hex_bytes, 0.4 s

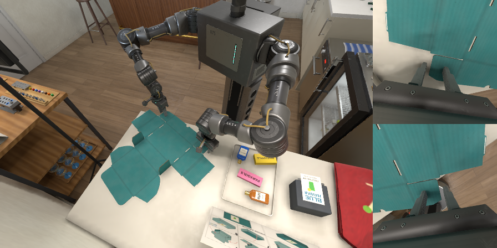R -217 838 720, 7 100 -7, -68 10 72, 40. L 37 837 452, -6 100 7, -69 -9 72, 40. Base. Camera 852, -7 80 59, 100 8 0

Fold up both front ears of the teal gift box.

802776805800800800A257FC88A802800800800A2A800800800
